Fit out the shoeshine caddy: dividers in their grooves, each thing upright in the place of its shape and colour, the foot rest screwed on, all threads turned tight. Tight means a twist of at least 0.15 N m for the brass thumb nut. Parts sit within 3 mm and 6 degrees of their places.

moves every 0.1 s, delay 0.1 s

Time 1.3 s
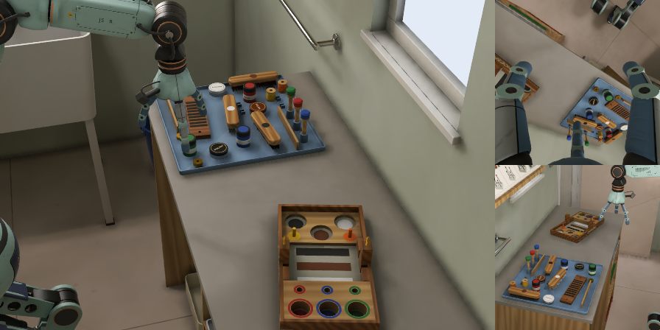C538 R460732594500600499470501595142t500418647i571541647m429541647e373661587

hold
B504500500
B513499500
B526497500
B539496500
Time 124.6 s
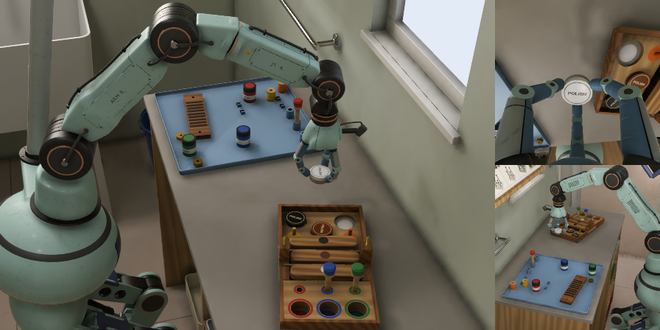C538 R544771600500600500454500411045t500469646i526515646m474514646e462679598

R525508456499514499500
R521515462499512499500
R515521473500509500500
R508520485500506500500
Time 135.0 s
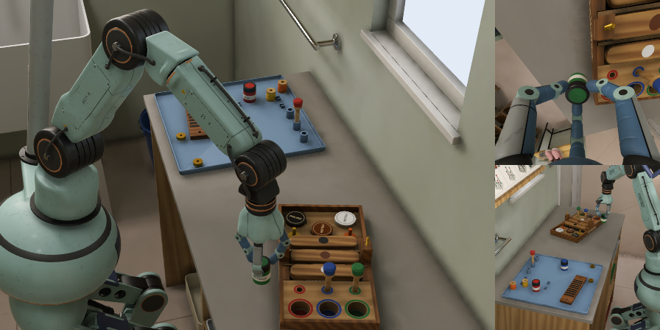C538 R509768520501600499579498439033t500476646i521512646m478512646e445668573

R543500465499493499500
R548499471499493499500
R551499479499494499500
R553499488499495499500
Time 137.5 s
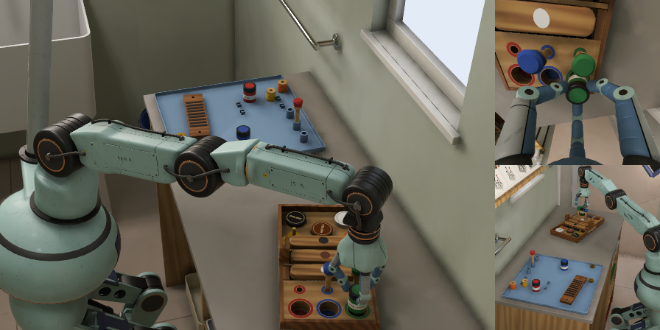C538 R555772507503600498590497456032t500476645i521512646m478512646e478725548

R499501501
R500503500
R500504500
R500504500
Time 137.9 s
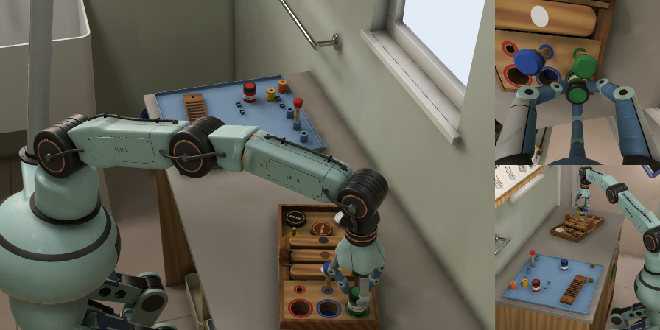C538 R555773507505600498590494456032t500476645i521512646m478512646e476716551

R500504500
R500505500
R500505500
R500505500
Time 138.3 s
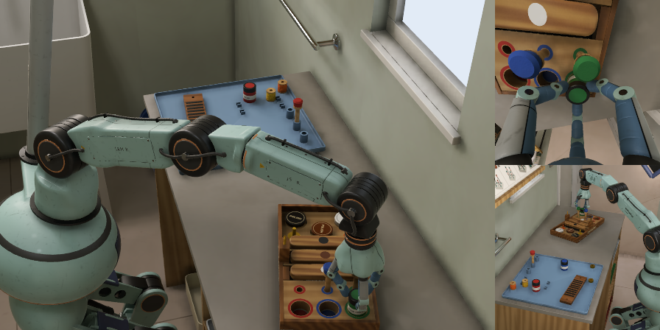C538 R555775507505600498590494457032t500476645i521512646m478512646e476715551

R500505500
R500505500
R500505500
R500505500
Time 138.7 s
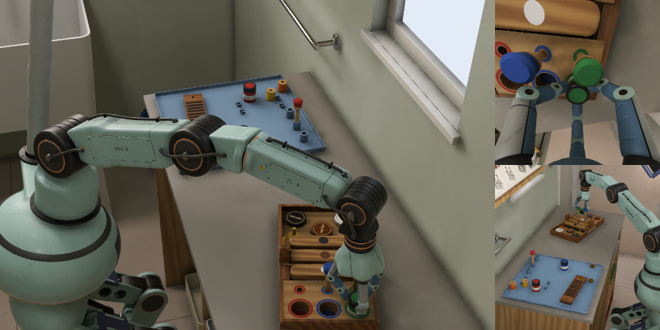C538 R555778507505600498590494457032t500476645i521512646m478512646e476715551

R500505500
R500504500
hold
hold
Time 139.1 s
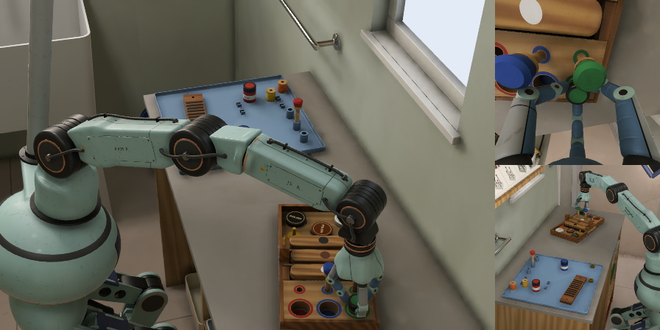C538 R555780507506600498590494457032t500477645i521512646m478512646e476715551

R500500500
hold
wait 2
Rt500505498i493496498m506496498
Rt500501500i499499500m501499500
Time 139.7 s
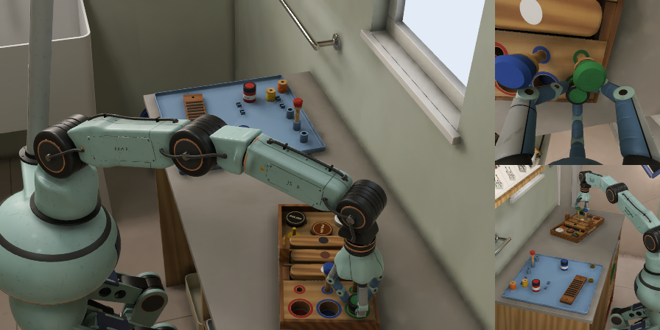C538 R555780507505600498590494457032t500477645i521512646m478512646e476716551

Rt500498500i501501500m499501500
Rt500496500i503502500m497502500
Rt500496500i503502500m497502500
hold
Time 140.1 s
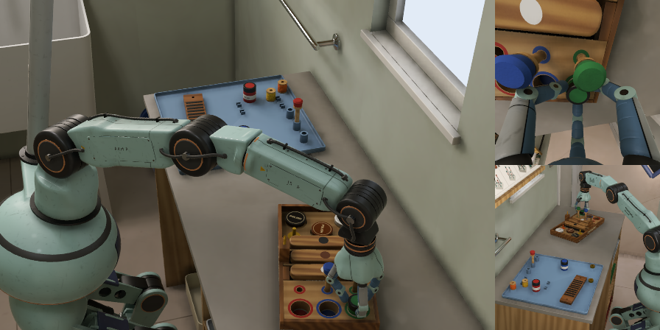C538 R555780507505600498590494457037t500475645i523513647m476514646e476716551

Rt500498500i503501500
Rt500497501i503501500m498501500
R500497500i502501500
R500489500t500497501
R500478500
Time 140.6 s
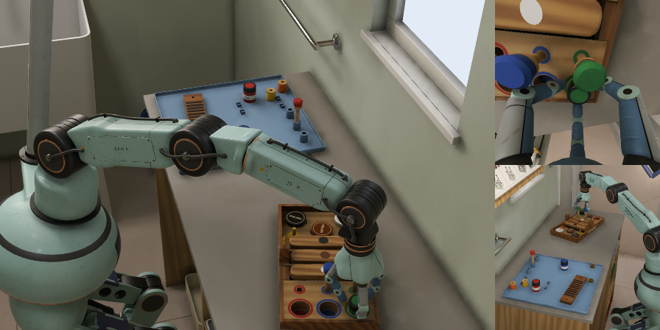C538 R555779507505600498590494457045t500470646i527515647m473516646e476715551

R499467501
R499462502
R497470509
R493483517
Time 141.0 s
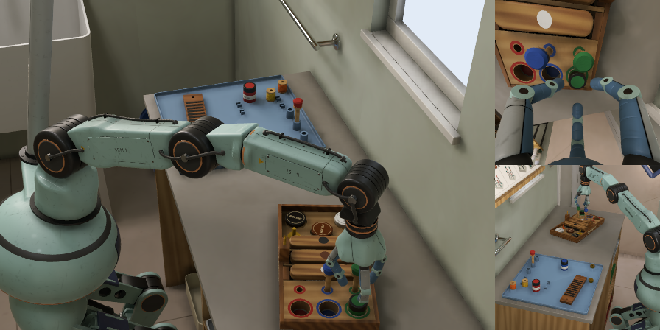C538 R555766507506600498590494456047t500468646i527515647m473516646e476717550

R491487522
R492488522
R489492531500500501500
R483497544
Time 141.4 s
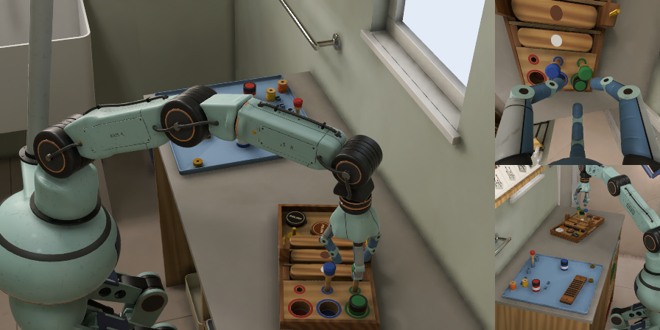C538 R552759516506600498590494457047t500468646i527515647m473516646e471700558

R479499551
R478501552
R479502551
R480502551501500502500
